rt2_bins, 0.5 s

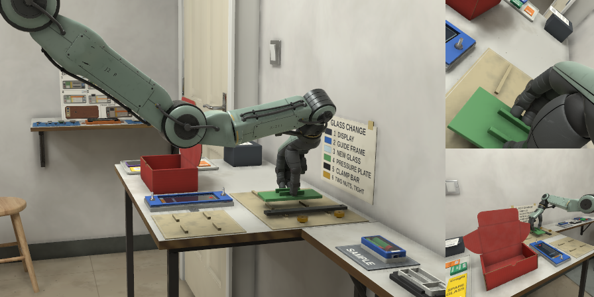R 724 133 899, 0 0 -100, 6 100 0, 33, tips 19 31 149, 31 83 150, 8 83 150, -13 51 68. Camera 92 -1307 1288, 29 94 -18, 96 -29 1

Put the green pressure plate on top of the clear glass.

0 98 141 155 128 128 130 214 128 128 128 128 128 128 128 128 128 128 128 128
